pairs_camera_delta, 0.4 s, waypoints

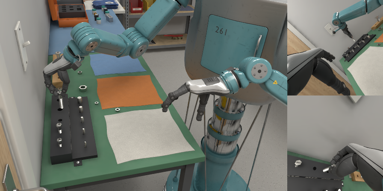R -281 -11 904, -3 85 53, -98 -13 15, 9, tips 15 34 124, 21 56 125, 4 60 125. L 112 46 775, -45 79 42, 88 30 37, 96, tips 15 12 123, 21 -106 124, 4 -106 125. Base. Camera 1430, 4 -85 -53

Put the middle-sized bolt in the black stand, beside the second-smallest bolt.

R: position x=-1 y=+32 z=-17 rotation rx=-0.2 ry=-0.2 rz=+0.1 grip=-9 thumb thumb_x=+1 thumb_y=+16 thumb_z=-5 index index_x=-2 index_y=-10 index_z=-5 middle middle_x=+0 middle_y=-6 middle_z=-3 | L: position x=+0 y=+0 z=+0 rotation rx=+0.0 ry=+0.0 rz=+0.0 | base forward=+0 left=+0 turn_left=+0.0
